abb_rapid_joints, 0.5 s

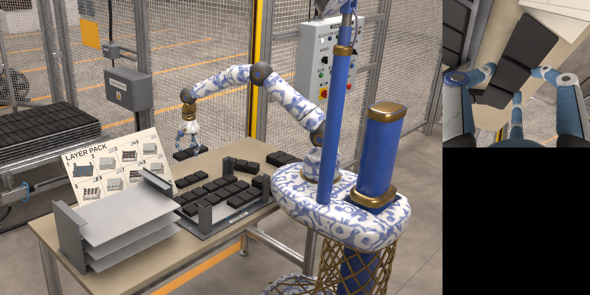R joints -13 49 17 71 -14 61 32, 593 224 933, 1 0 -100, 100 -1 1, 58, tips 0 -44 147, 28 18 146, -28 18 146. Torso joints 553. Base. Camera -773 1329 1773, 66 -62 -43, -68 -73 1
MoveAbsJ [-13.3,49.4,16.7,70.8,-14.4,61.3,32.1], vmax, fine, tool0;
g_MoveTo 57.8;
Set_thumb [0.0,-43.8,146.6];
Set_index [27.9,18.1,145.6];
Set_middle [-28.2,18.2,145.6];
Set_torso [553.0];
Set_base [0.0,0.0,0.0];

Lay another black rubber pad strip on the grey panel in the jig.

MoveAbsJ [-17.4,39.6,17.9,87.6,-13.9,54.8,40.2], vmax, fine, tool0;
g_MoveTo 43.2;
Set_thumb [0.0,-27.1,143.3];
Set_index [23.8,5.9,142.5];
Set_middle [-24.3,6.8,142.5];
